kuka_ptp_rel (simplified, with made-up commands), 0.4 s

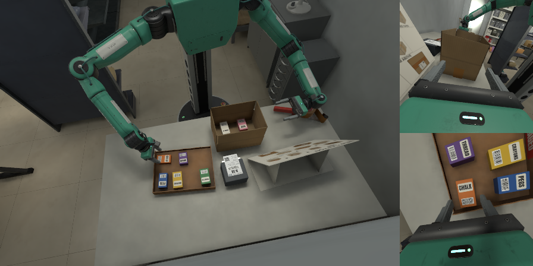R joints 78 70 -115 90 -74 43 -62, 526 -457 74, 10 31 -94, 95 -32 0, 67. L joints 25 41 -31 68 -47 89 -99, 552 271 148, -12 -99 -8, -99 11 6, 100. Torso joints 731. Base. Camera 1055 -326 1066, -50 11 -86, 33 94 -7

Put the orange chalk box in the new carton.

R: PTP_REL {A1 -5.48, A2 -3.41, A3 0.66, A4 -4.95, A5 2.56, A6 -3.77, A7 -3.57}
L: PTP_REL {A1 -0.04, A2 0.03, A3 0.01, A4 0.05, A5 0.01, A6 -0.01, A7 -0.02}
